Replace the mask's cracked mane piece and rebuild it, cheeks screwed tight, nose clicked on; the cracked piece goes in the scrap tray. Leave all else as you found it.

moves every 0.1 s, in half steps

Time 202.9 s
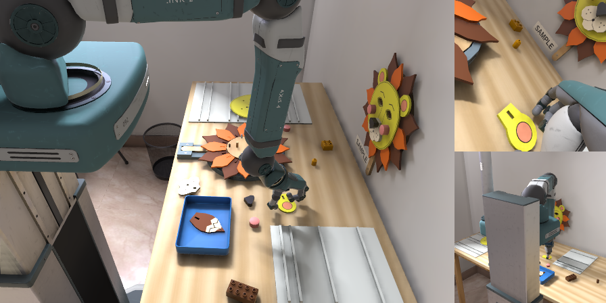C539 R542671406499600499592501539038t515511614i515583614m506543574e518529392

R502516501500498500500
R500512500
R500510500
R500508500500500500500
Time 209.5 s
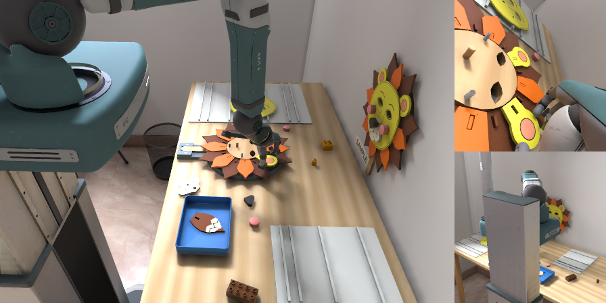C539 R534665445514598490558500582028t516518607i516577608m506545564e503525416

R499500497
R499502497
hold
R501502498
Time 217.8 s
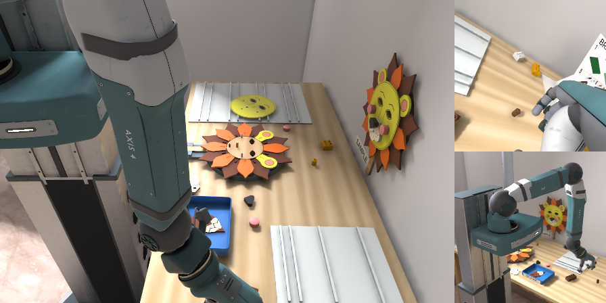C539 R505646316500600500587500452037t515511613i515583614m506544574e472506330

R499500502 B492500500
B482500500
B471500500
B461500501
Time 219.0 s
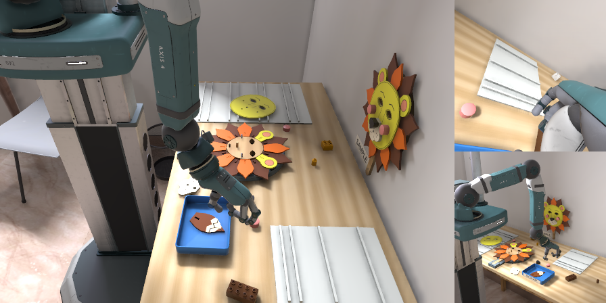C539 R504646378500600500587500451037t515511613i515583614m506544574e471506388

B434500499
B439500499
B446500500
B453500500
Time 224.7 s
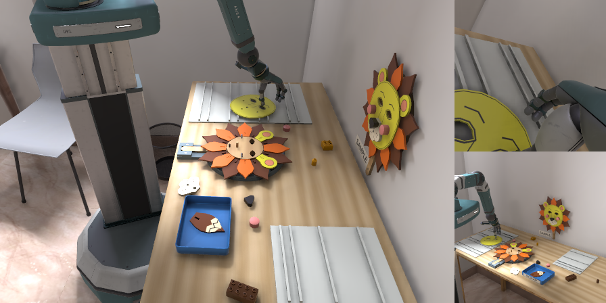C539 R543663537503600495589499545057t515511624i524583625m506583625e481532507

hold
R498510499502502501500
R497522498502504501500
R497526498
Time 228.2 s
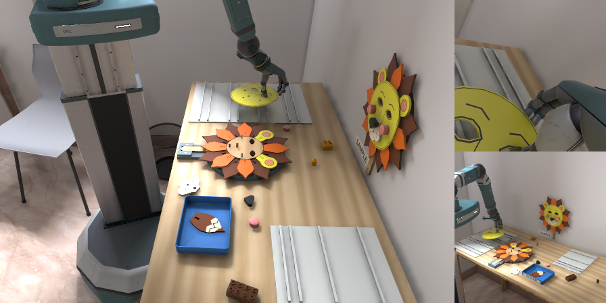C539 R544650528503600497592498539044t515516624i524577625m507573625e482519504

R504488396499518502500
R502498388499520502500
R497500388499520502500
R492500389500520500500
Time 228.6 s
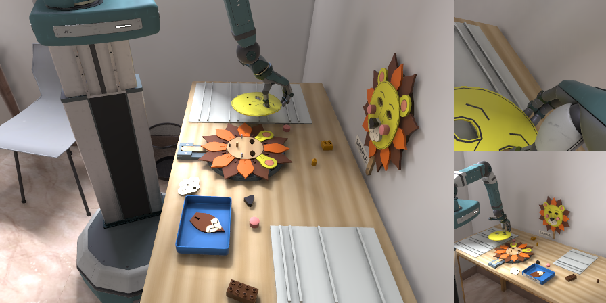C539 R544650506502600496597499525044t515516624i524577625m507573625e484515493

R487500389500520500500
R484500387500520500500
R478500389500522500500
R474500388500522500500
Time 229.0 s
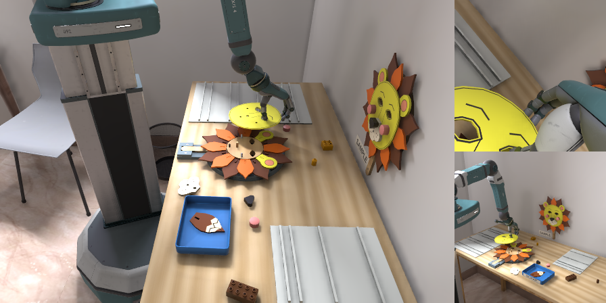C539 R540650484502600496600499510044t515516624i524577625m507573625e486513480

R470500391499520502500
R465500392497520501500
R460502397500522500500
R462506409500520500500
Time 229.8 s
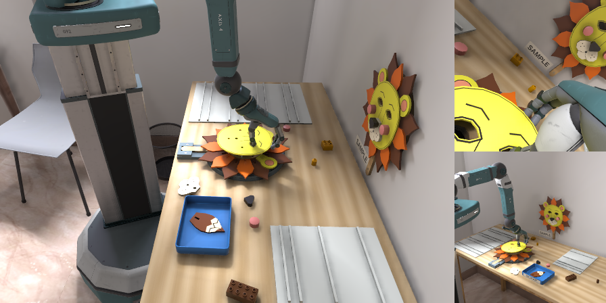C539 R529656455500600495599500489044t515516624i524577625m507573625e485515460

R500510500
hold
hold
R499500497503504499500
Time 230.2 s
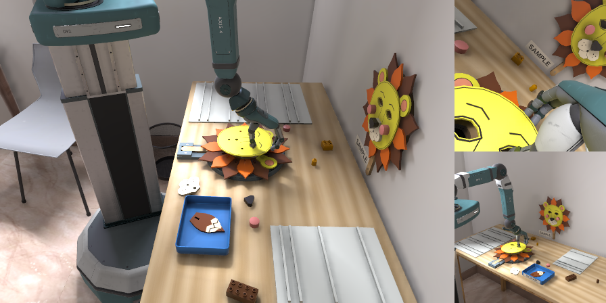C539 R529656455500600495599499489044t516516624i524577625m507574625e485517460

R499500497504506500500
R499500497504508500500
R499498497504506500500
hold
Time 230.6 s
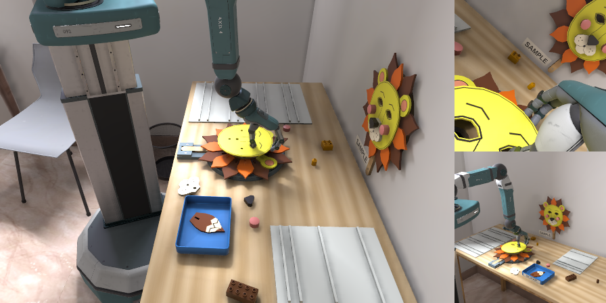C539 R529656455500600498599500484044t516516624i524577625m507574625e485517459

hold
R500500500
hold
R500502500
R500510500e500510500
R500524500e500524500
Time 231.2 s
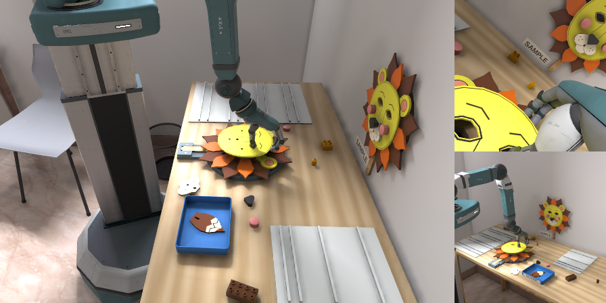C539 R529657455500600498599500484044t516516624i524577625m507574625e485518459

R500534500e500534500
R500532500e500532500
R500520500e500520500
hold
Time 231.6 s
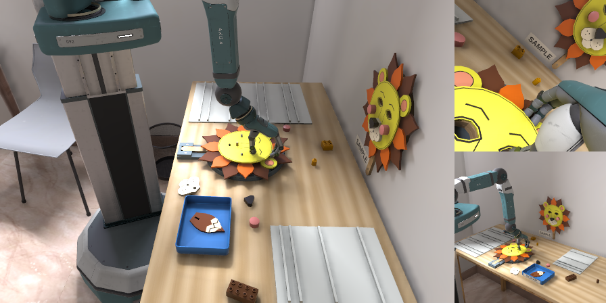C539 R530663455500600498599499484044t516516624i524577625m507573624e485523459

R497506501
hold
hold
R500500500500500500500
hold
hold
hold
R500500500
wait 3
Rt501515498i499493499m499494499
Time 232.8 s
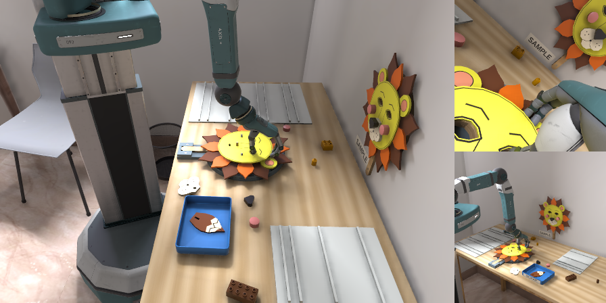C539 R530662455501600498599499484044t516516624i524577625m507573624e485523459

Rt500507500i500497500m500497500
Rt500499500i500501500m500501500
Rt500498500i500503500m500503500
Rt500496500i500505500m500505500
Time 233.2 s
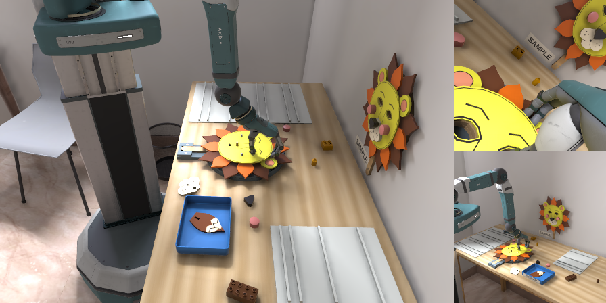C539 R530662454501600498599499484049t516513625i524579625m507575624e485523459

Rt500495500i500506500m500509500
Rt500497500i500503500m500510501
Rt500499500m500509501
Rt500501500
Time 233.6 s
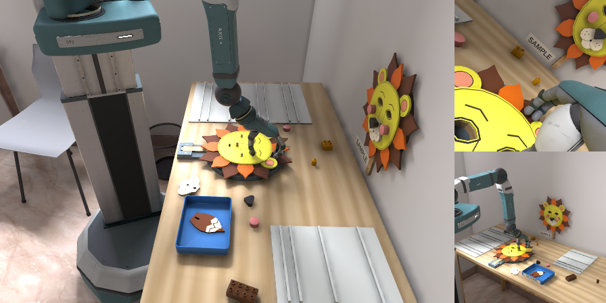C539 R530662454500600498599499484059t515510625i524583625m507585625e485523459

R499496502m499500500
R497488501m500497500
R497478501
R500468500
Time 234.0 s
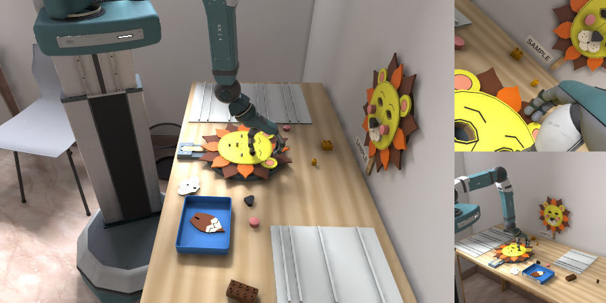C539 R529659455501600498599499484057t515511625i524583625m507583625e485521459

R500474500
R500488500501500503500
hold
R500500500500500500500
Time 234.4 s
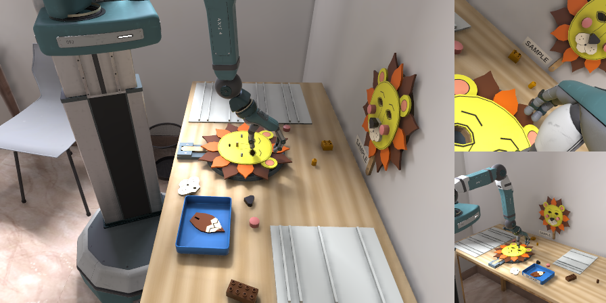C539 R529657455499600498599500484057t515511625i524583625m507583625e484518460

hold
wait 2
Rt499499500i499502500m500498499
Rt499493500i497508501m499484493
Rt500485500i495516500m498470477
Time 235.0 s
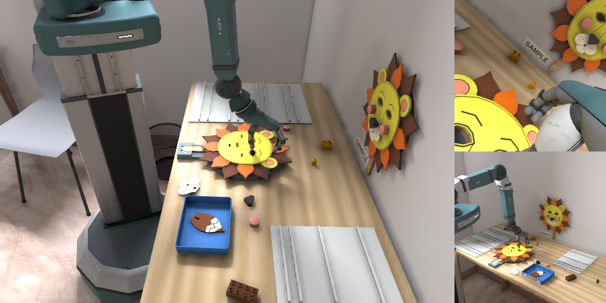C539 R529657455500600498599500484057t515510625i524584625m507582625e484518460

Rt500480499i493519499m499465462
Rt500483498i494514497m501477462
Rt500491498
Rm501497490
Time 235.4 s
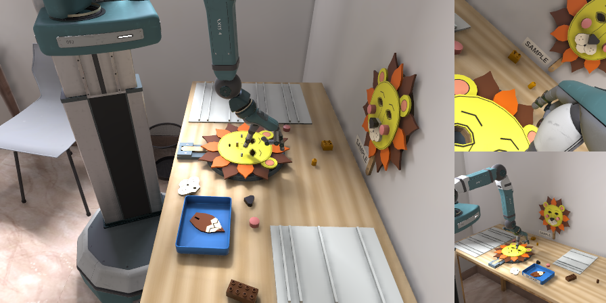C539 R529657455500600498599500484070t515489623i516605624m506544581e484518460

Rm500499494
Rm500500495
hold
hold
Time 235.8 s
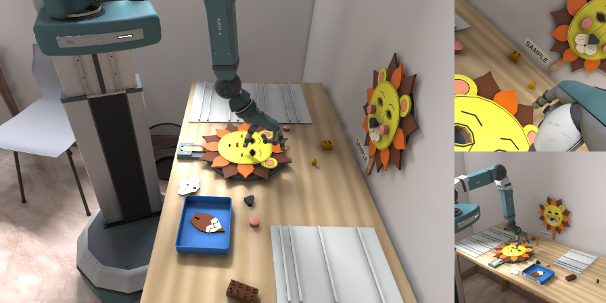C539 R529657455500600498599500484071t515488623i515605623m506543575e484518460

R509484512500498500500t500517501i500481502
R522472526500494500500
R539476548500490500500t500515501i500484501
R551492568502486501500t500512500i500487500
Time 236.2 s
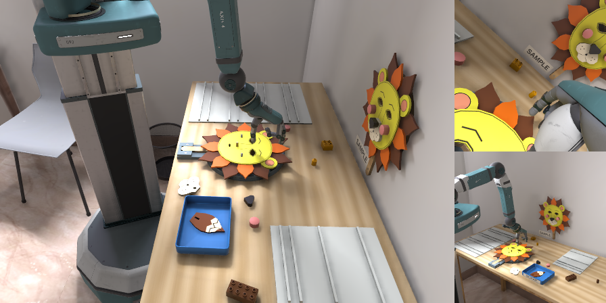C539 R533653460500600498599500488046t515504624i515587625m506543574e484515463

R560498585502484501500t500514500i500488500
R559500594501482498500t501516499i501486499m500500499
R555498598501482498500t500503500i500497500m500501500
R551498600503482499500t500502500i499500500
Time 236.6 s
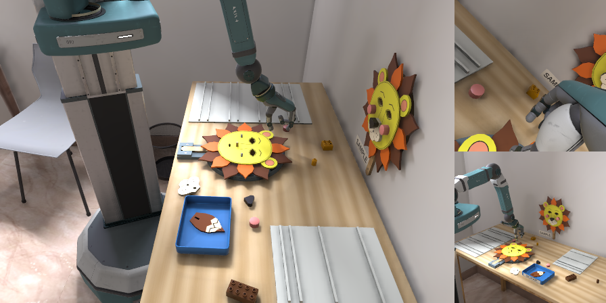C539 R545653478500600499600500501024t515519624i516573625m506543574e485518474

R548500601502482501500t501515498i501484497m500500499
R543504598502484501500t500501500i499500500m500499500
R529518579501488498500
R517536556501492498500m500500501
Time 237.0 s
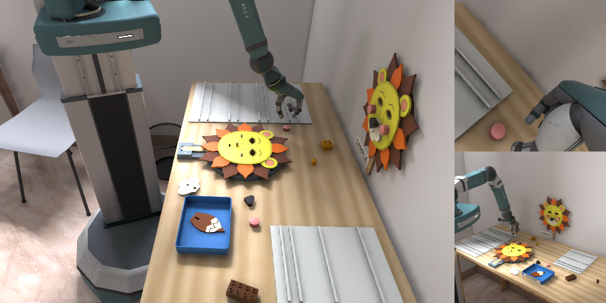C539 R554654497499600500599501512020t515522624i515571625m506543574e486523485

R507546527i500504500
R503542511i500501500
R499526502
R499510502
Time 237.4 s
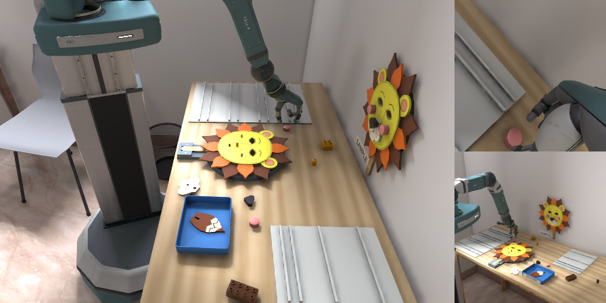C539 R555663500500600500599500514026t515518624i515575625m506543574e487532487

hold
hold
R500506500
R500516500
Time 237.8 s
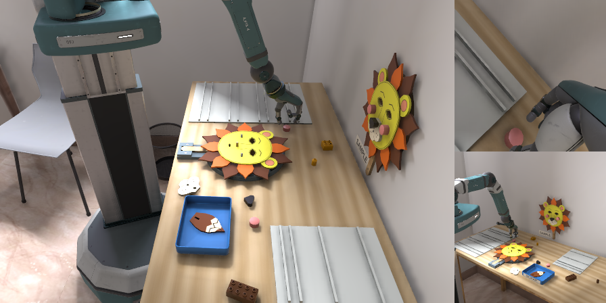C539 R555663501500600500599500514026t515518624i515575625m506543574e487533487

R498522499
R499520497
R499518497
R500514500
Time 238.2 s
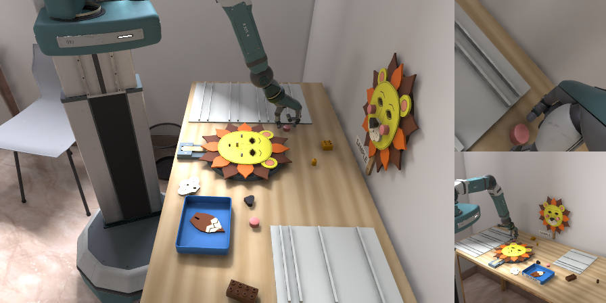C539 R555668500500600500599500514026t515518624i515575625m506543574e487537487

R500510500
hold
hold
hold
Rt500505500i500496500
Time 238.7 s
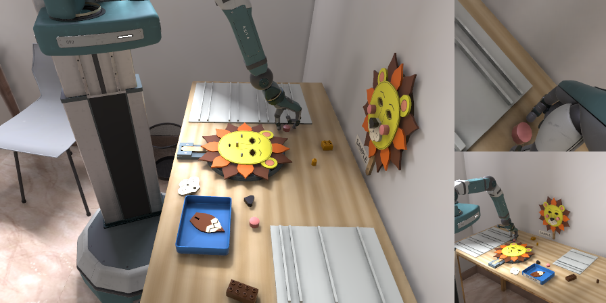C539 R555669500500600500599500514026t515518624i515575625m506543574e487538487

hold
Rt500505500i500496500
Rt500504500i500496500
Rt500504500i500496500
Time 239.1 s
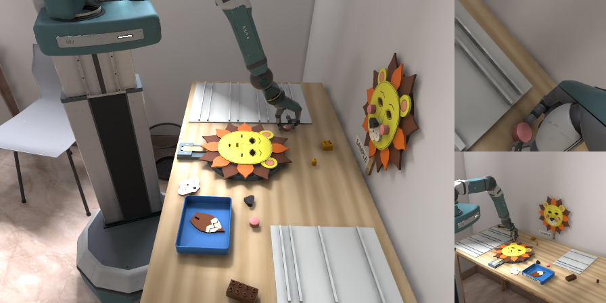C539 R555669500500600500599500514017t515524624i515570625m506543574e487538487

Rt500504500i500496500
Rt500504500i500496500
Rt500504500i500496500
Rt500504500i500495500
Rt500502499i500497499
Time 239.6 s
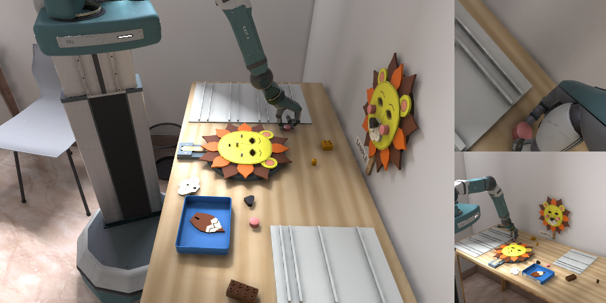C539 R555669500500600500599500514012t515528625i515567626m506543574e487538487

Rt500506498i501494498m500500498
Rt501510497i502491497m500500497
R500494500i501491498m500500497
R500486500m500500497
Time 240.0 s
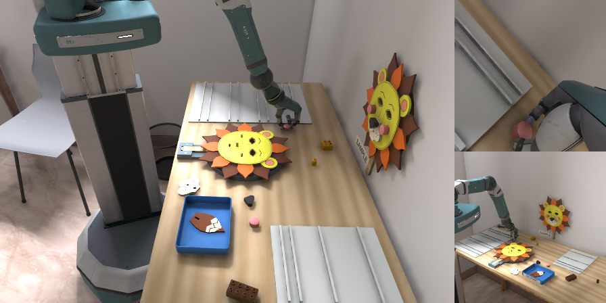C539 R555669500500600500599500514010t515529624i516565625m506543572e487538487

R500478500m500500497
R499472502m500500497
R499476502m500500497
R500488500
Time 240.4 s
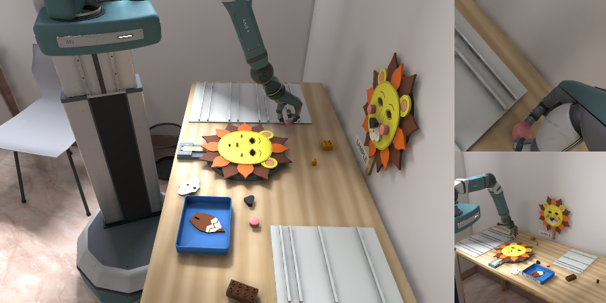C539 R555664500500600500599500514010t515529624i515565625m506544568e487533487

Rm500500497
hold
Rm500500497
R498486499
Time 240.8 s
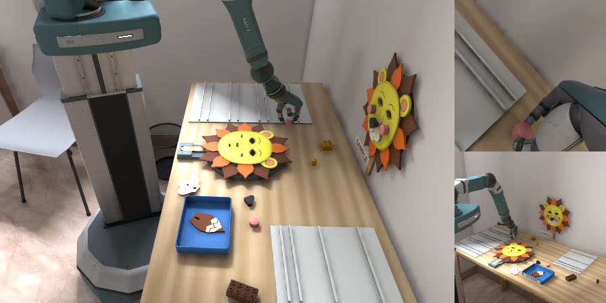C539 R555663500500600500599500514010t515529624i515565625m506544565e487533487

R498462499
R485448489m500501498
R463452476500504500500
R439466461500506500500
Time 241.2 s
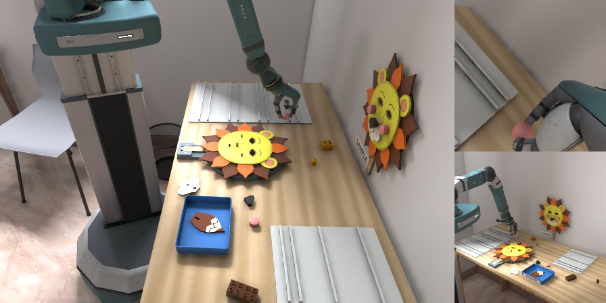C539 R550654497500600500599499512011t515529624i515565625m506545563e486523486

R425484450500508500500
R415496447499510502500
R411502449499510502500
R409502450499510502500
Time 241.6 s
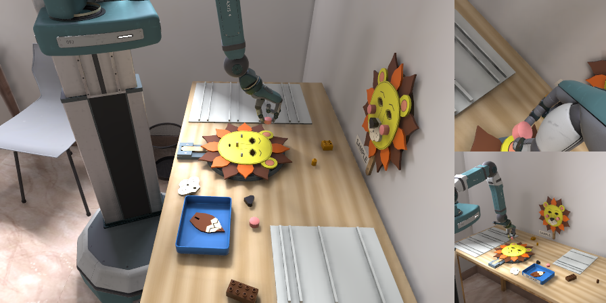C539 R533653487500600500600500506011t515529624i515565625m506545562e484515480

R409502453500510500500
R415500459500508500500
R423500465499508502500
R441508474499506502500
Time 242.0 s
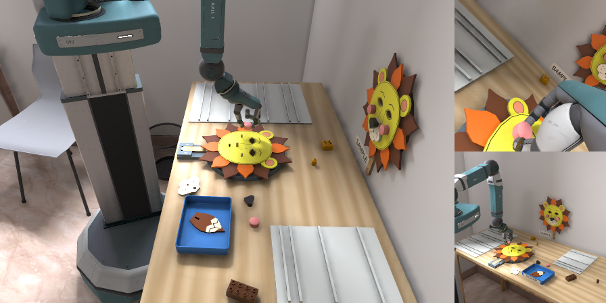C539 R516653479500600500600500499011t515529624i515565625m506545562e484512475

R465522485
R485524494
R498514496
hold
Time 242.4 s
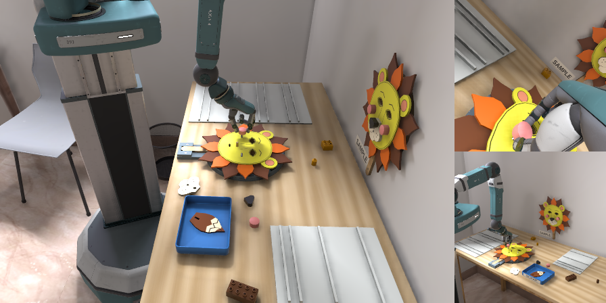C539 R513657477500600500600500499011t515529624i515565625m507545562e485516474

R498500499
hold
R498500499501500498500
R497502498499500495500
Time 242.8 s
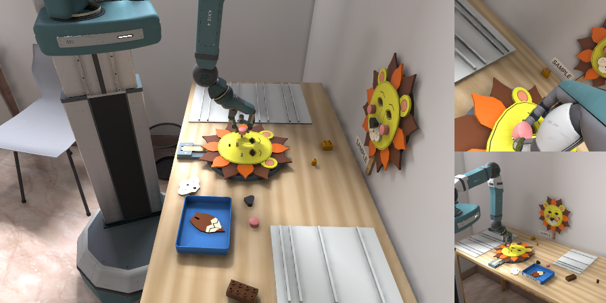C539 R513657477501600500600499499011t515529624i515565625m507545562e485516474

R496504500499498495500
R497504501
R500504500
R500504500
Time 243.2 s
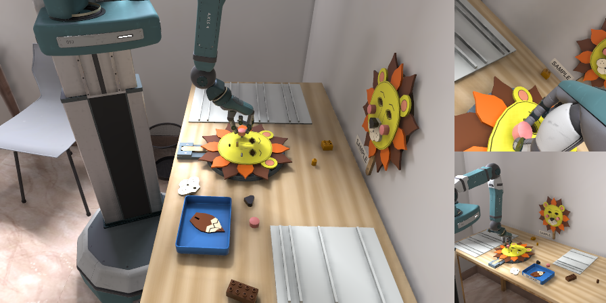C539 R512658477503600499600497500011t515529624i515565625m506545562e485517474

R500504500
R500504500
R498504499
hold
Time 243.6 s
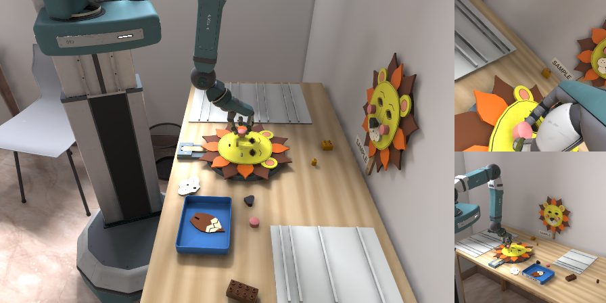C539 R512658477503600499600497500011t515529624i515565625m506545562e486518474

hold
hold
R500504500t500504499i501495499
R502506501t500499500i500499500
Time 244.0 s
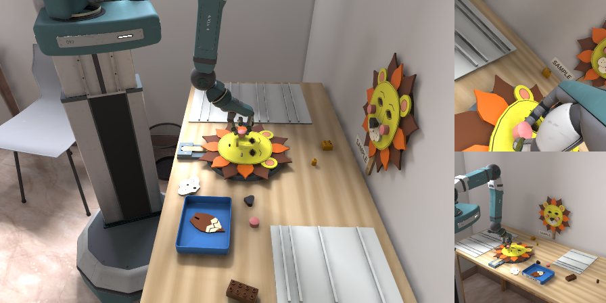C539 R512659477503600499600497500011t515529624i515566625m506545562e486519474

R502506501501502503500t500498500i500502500
R502502501501502505500t500497500i500504500
R502500501
Ri500502500
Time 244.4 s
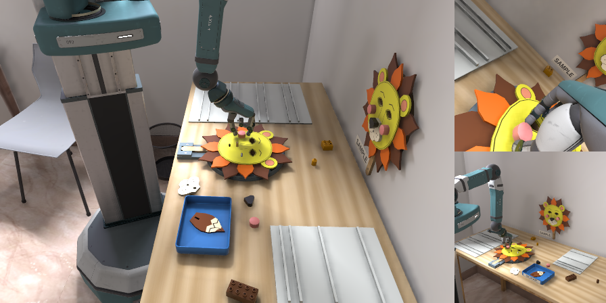C539 R513660477500600500600500499016t515526624i515569625m506545562e486519474

Rm500500501
Rt500499500m500499505
R497500501t500498500m500499506
R485502514500496500500m500500506
R471506523500494500500i500501500m500500506
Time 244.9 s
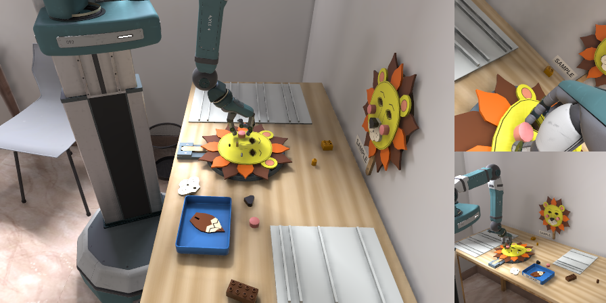C539 R512660477500600500600500499017t515525624i515570625m507543567e486519475

R475504491500504500500m500500505
R491502451500514500500m500500502
R525502452i500493499m500500501
R553500484499502502500i500491499
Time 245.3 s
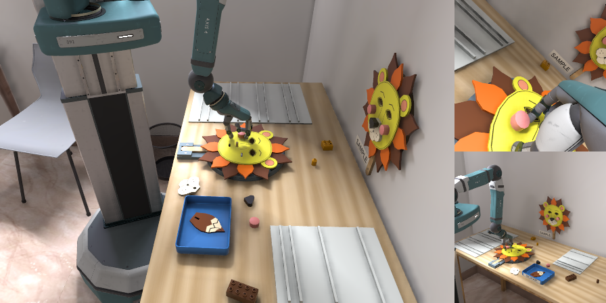C539 R511660473500600500600500495019t515524624i515572625m507544572e486520471

R548498529499492502500i500497500m500500501
R516500557500486500500i500500501m500500501
R474498545501490498500t504503500i500501500
R446498513t507508500i500501500
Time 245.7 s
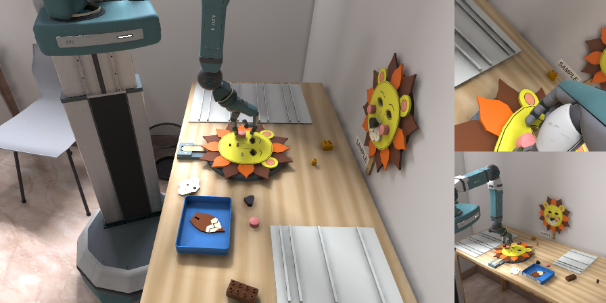C539 R514660481500600500600500502021t513520624i515570626m507543573e486520476

R452500471500508500500t503504500
R483500442500516500500t501501500m500500501
R525502452t499500500
R553500484i500492499
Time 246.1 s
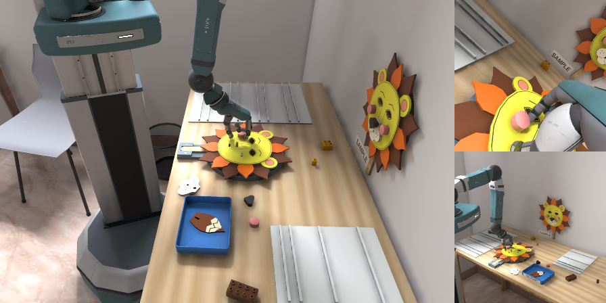C539 R511660473500600500600500495019t516524624i515572626m507543574e486520471

R548498529500492500500i500497499
R516500557500486500500i500499500
R474500545500488500500t504503500
R446498513t507508500i500501500
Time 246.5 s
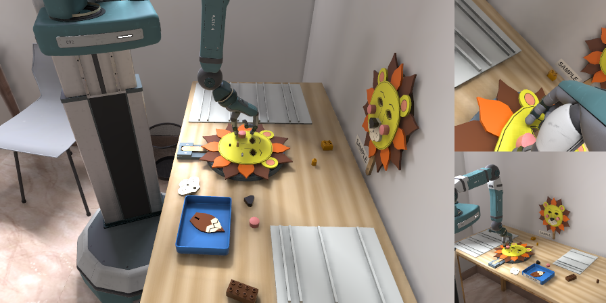C539 R514660481500600500600500502021t513520624i515570625m507543574e486520476

R453500469500508500500t503504500
R483500442501516498500t501501500
R525502452t499500500
R553500484t499499500i500492499
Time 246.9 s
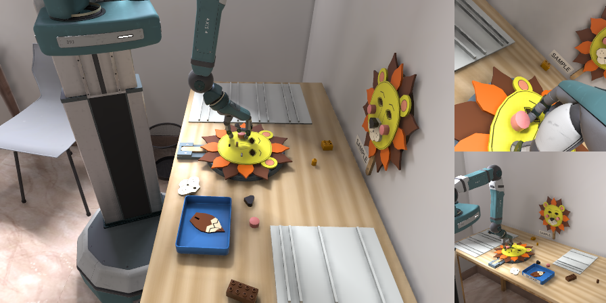C539 R511660473500600500600500495019t516524624i515572625m507543574e486520471

R548498529500492500500i500497500
R516500557500486500500i500499500
R474498545500488500500t504504500
R446498513500496500500t506508499
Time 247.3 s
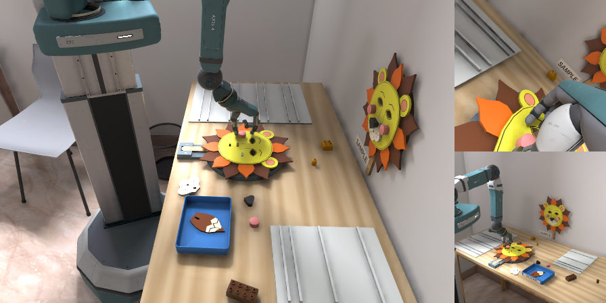C539 R516660480500600500600500501024t512517625i515570625m507543574e486520476

R452500471500508500500
R483500442500516500500t501501500
R523502451t499500500
R553500484i499493499
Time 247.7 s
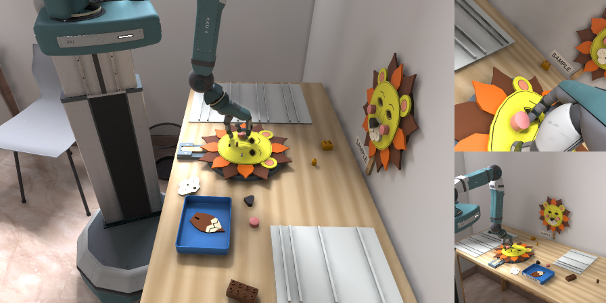C539 R511660473500600500600500495019t516524624i515572625m507543574e486520471

R548500529500492500500i500498500
R516500557500486500500
R474498545t504503500
R446498513t507508500
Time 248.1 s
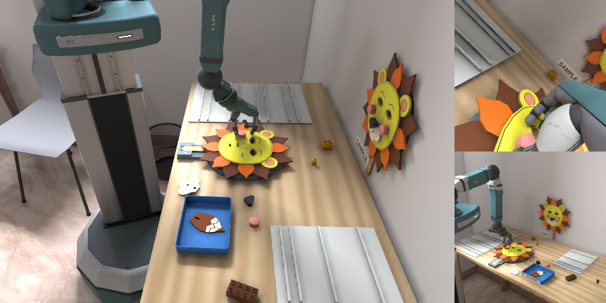C539 R514660481500600500600500502021t513520624i515570625m507543574e486519476

R452500471500508500500
R483500442500514500500t501501500
R525502452500512500500
R553500484500504500500t499499500i499493499
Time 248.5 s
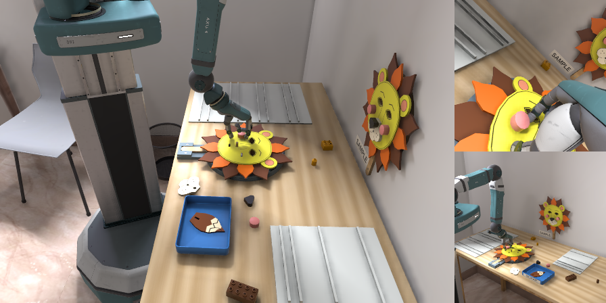C539 R511660473500600500600500495019t516524624i515572626m507543574e486520471

R548498529500492500500
R516500557500486500500i500499500
R474498545500488500500t504504500i501500500
R446498513500496500500t506509500
